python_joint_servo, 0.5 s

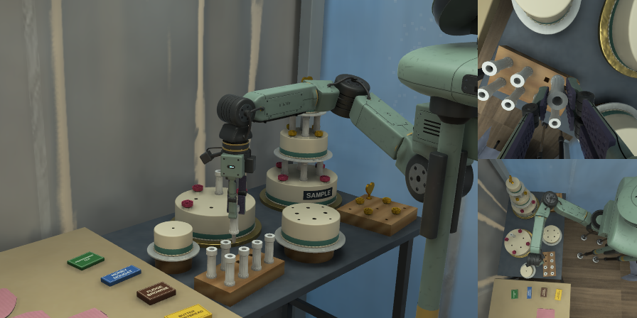R joints 10 109 -85 108 -71 89 54, 546 335 164, 0 0 -100, 70 -71 0, 23. Torso joints 612. Base. Camera -648 1083 727, 81 -51 -30, -53 -85 2
arm.servo_j([0.176, 1.895, -1.491, 1.885, -1.235, 1.548, 0.939])
arm.gripper.move(0.023)
torso.move(0.612)
base.move(0.000, 0.000, 0.000)

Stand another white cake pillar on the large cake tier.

arm.servo_j([0.187, 1.895, -1.499, 1.550, -1.246, 1.650, 0.607])
arm.gripper.move(0.022)
